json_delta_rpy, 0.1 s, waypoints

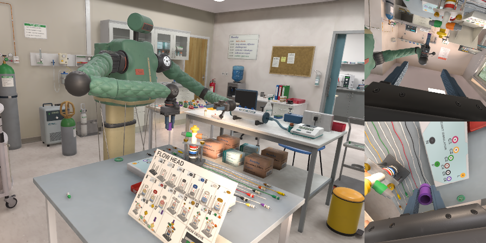R 575 -171 249, 0 0 -100, -15 -99 0, 27. L 598 239 319, -9 -100 1, 100 -9 0, 80. Base. Camera 1584 -1275 642, -62 75 -23, 76 65 5

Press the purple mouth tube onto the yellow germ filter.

{"right": {"position": {"x": 31.6, "y": 79.5, "z": 31.6}, "rotation": {"roll": 0.0, "pitch": 0.0, "yaw": 2.7}, "grip": 0.12}, "left": {"position": {"x": -0.1, "y": 0.0, "z": 0.0}, "rotation": {"roll": 0.1, "pitch": -0.1, "yaw": 0.4}}, "base": {"forward": 0.0, "left": -0.5, "turn_left": 0.0}}
